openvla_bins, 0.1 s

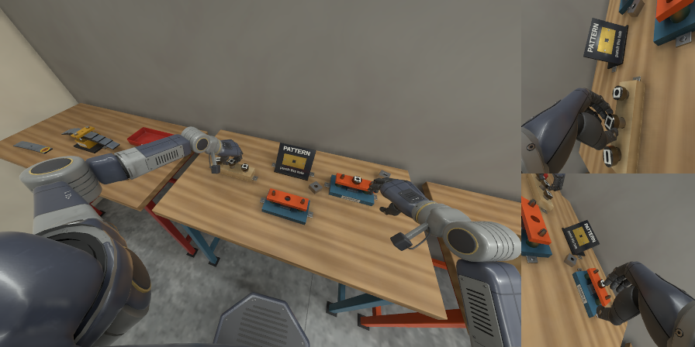R 363 82 540, 15 29 94, -32 -89 33, 42, tips 15 18 124, 21 75 126, 4 76 125, -12 76 122, -27 78 109. L -128 -53 766, -15 37 92, -90 33 -28, 27, tips 16 -26 124, 21 -68 126, 4 -68 126, -12 -62 122, -28 -64 109. Base. Camera 618, 0 -66 -75

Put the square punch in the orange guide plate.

128 128 128 128 128 128 112 128 128 128 128 128 128 128 128 128 128 128 128 128 128 128 132 119 114 129 127 127 32 128 126 128 129 130 127 128 128 128 128 128 128 128 128 128 128 128 128
